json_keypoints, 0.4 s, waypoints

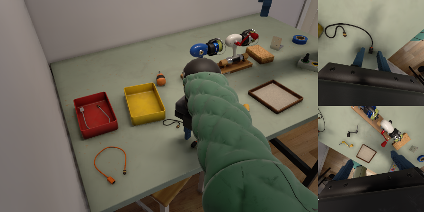R 604 -429 289, 0 0 -100, 0 -100 0, 110. L 742 -88 28, 0 0 -100, -91 41 0, 36. Camera 710 375 555, 21 -72 -66, -97 -25 -3
{"right": {"points": [604.0, -429.0, 409.3, 603.7, -363.8, 289.4, 603.8, -493.8, 289.2]}, "left": {"points": [741.5, -88.5, 148.1, 716.2, -76.6, 28.1, 767.2, -99.3, 28.1]}}

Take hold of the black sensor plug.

{"right": {"points": [604.1, -428.6, 409.3, 603.9, -363.5, 289.4, 604.0, -493.5, 289.3]}, "left": {"points": [742.3, -87.5, 134.1, 716.3, -76.1, 14.2, 767.1, -99.2, 14.0]}}
